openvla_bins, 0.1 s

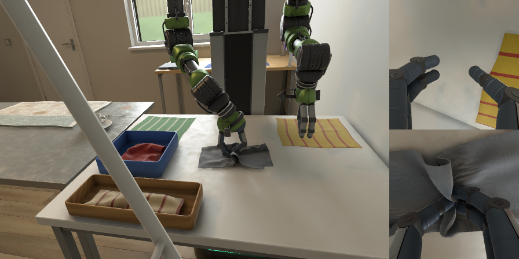R 129 81 837, 9 91 41, -98 0 21, 0, tips 0 -7 144, 12 6 145, -12 5 146. L 352 8 789, 0 99 10, 20 -10 97, 41, tips 0 30 145, 12 -28 147, -12 -28 147. Base. Camera 451, -7 -90 -42

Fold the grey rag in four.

128 124 126 128 128 128 0 128 128 128 128 128 128 128 128 128 128 128 128 128 128 128 83 128 128 128 128 128 128 128 128 128 128 128 128
